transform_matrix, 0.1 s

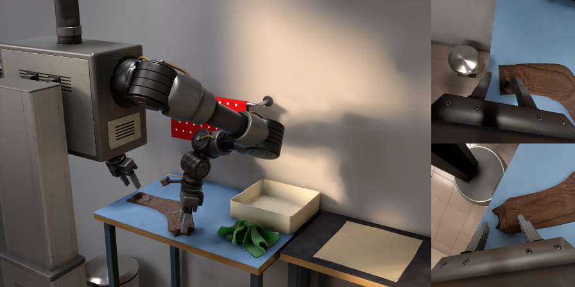R 337 -130 837, -12 17 -98, 75 66 3, 62. L 459 203 858, 42 -10 -90, -9 -99 6, 50. Base. Camera -900 -1088 1640, 79 53 -32, 55 -83 -1
right matrix: -0.652 0.749 -0.116 0.337 0.729 0.661 0.174 -0.130 0.207 0.029 -0.978 0.837; gripper: 0.062
left matrix: 0.903 -0.091 0.421 0.459 -0.055 -0.994 -0.096 0.203 0.427 0.064 -0.902 0.858; gripper: 0.050
base: 0.000 0.000 0.000

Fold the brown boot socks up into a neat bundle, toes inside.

right matrix: -0.647 0.755 -0.109 0.338 0.733 0.655 0.185 -0.130 0.211 0.039 -0.977 0.840
left matrix: 0.905 -0.203 0.375 0.458 -0.145 -0.974 -0.177 0.211 0.401 0.105 -0.910 0.873
